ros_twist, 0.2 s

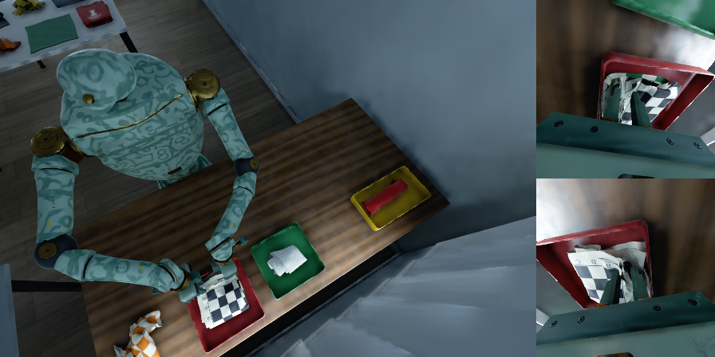R 629 -92 51, 28 17 -94, -96 1 -28, 19. L 631 14 53, 29 -18 -94, 96 1 29, 19. Base. Camera 757 117 1005, -37 21 -91, 50 87 0

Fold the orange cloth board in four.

right_twist: {linear: {x: -0.035, y: 0.001, z: 0.031}, angular: {x: 0.01, y: 0.21, z: 0.00}}
right_gripper: {position: 0.019}
left_twist: {linear: {x: -0.029, y: -0.001, z: 0.030}, angular: {x: 0.01, y: 0.24, z: 0.01}}
left_gripper: {position: 0.019}
cmd_vel: {linear: {x: 0.000, y: 0.000}, angular: {z: 0.00}}
